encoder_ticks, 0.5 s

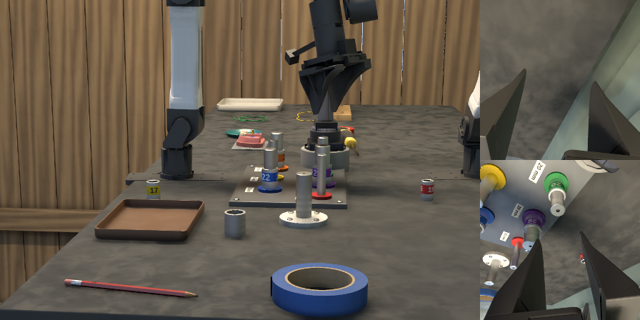R joints 82 1 97 71 100 42, 101 -13 144, 19 16 -97, -63 77 0, 45. L joints 0 25 76 79 90 2, 397 296 112, -1 -1 -100, -3 100 -1, 75. Camera 1617 -162 349, -98 -1 -20, -1 100 0
2981,2061,3155,2855,3184,2523,45,2050,2333,2914,2952,3067,2070,75

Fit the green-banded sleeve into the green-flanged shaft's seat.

done
